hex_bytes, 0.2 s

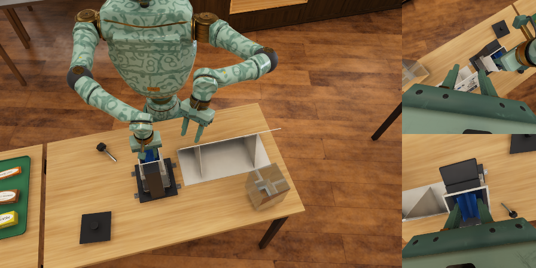R -196 1064 596, 0 100 -5, -97 -1 -24, 36. L -31 918 595, -24 89 -40, -86 0 52, 45. Base. Camera 2109, 1 84 55, 100 -1 0

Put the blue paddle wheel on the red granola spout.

7ED7FD8867F98167E3C2B800800800800800800984800800800
